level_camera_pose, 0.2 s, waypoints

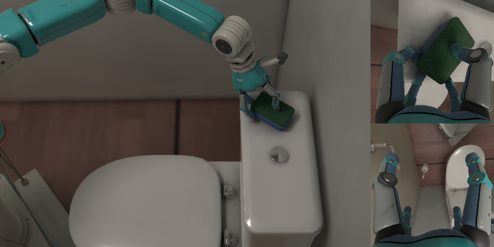R -451 866 288, 0 100 0, 78 0 62, 126, tips 0 -73 123, 72 0 123, 0 72 123, -72 0 123. L 116 1099 720, 33 92 -24, 74 -40 -53, 57, tips 0 45 123, 34 0 124, 0 -25 123, -35 0 124. Camera 1125, -5 85 52, 100 6 0
R387717322500600500578500562126t500500500i500500500m500500500r500500500 L529775430533592476574460447057t500500500i500500500m500500500r500500500

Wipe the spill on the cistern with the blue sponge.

L529775431532592476575460447057t500499500i495500499r507500498
